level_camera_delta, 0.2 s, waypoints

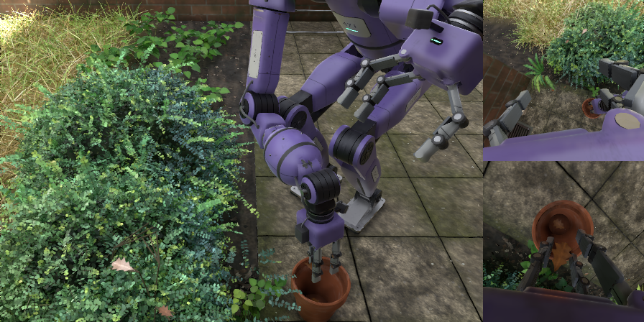R 201 825 623, 10 99 -10, 43 -13 -89, 40. L 205 322 473, -59 75 -31, -45 2 89, 128. Camera 1024, 0 62 79, 100 0 0

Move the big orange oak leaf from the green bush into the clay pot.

R508570501500501499496 L500500500
